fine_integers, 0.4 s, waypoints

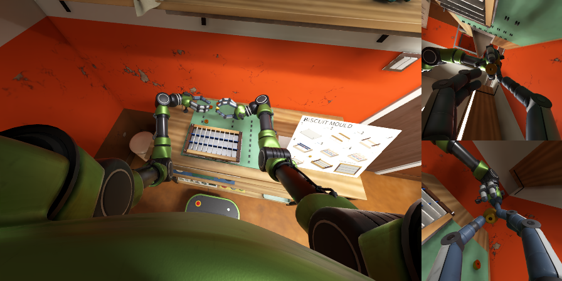R 622 55 996, -2 99 12, 53 -9 84, 27, tips 0 -20 149, 12 16 149, -12 33 147. L 618 126 1011, 0 -98 -18, 97 5 -25, 35, tips 0 27 145, 12 -26 147, -12 -25 147. Base. Camera 98 12 1614, 45 8 -89, 18 -98 0
62243,5528,99562,-4849,-17739,-19896,2742,0,-1992,14876,1152,1578,14863,-1152,3342,14675,61825,12580,101105,11860,15425,-12864,3484,0,2650,14526,1151,-2562,14661,-1151,-2525,14654,0,0,0

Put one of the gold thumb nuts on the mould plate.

62259,5509,99593,-4849,-17738,-19898,1294,0,-573,14453,1052,-371,14058,-1152,3301,14725,61724,7749,99936,12096,15083,-12509,3481,0,2655,14522,1152,-2572,14656,-1151,-2535,14648,1,-17,-1
